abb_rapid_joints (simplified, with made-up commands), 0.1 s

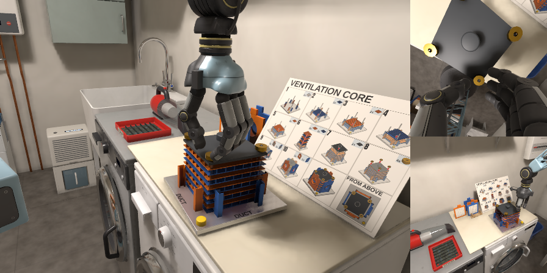R joints 51 14 30 128 -11 40 69, 494 -198 192, 0 -1 -100, 13 -99 1, 34, tips 0 -29 176, 30 28 178, 0 28 178, -30 27 178. Torso joints 530. Base. Camera 92 -519 402, 71 60 -36, 65 -76 3
MoveAbsJ [51.3,14.3,29.9,128.1,-11.5,39.9,69.1], v10, fine, tool0;
g_MoveTo 34.2;
Set_thumb [0.0,-29.5,175.9];
Set_index [30.3,27.6,178.1];
Set_middle [0.0,28.0,178.2];
Set_ring [-30.3,27.4,178.2];
Set_torso [530.4];
Set_base [0.0,0.0,0.0];

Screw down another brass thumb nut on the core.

MoveAbsJ [56.8,15.2,36.1,128.0,-14.1,40.5,49.0], v300, fine, tool0;
g_MoveTo 34.1;
Set_thumb [0.0,-29.2,175.8];
Set_index [30.3,27.2,178.2];
Set_middle [0.0,27.6,178.1];
Set_ring [-30.3,26.8,178.0];
Set_base [0.1,-0.1,0.0];
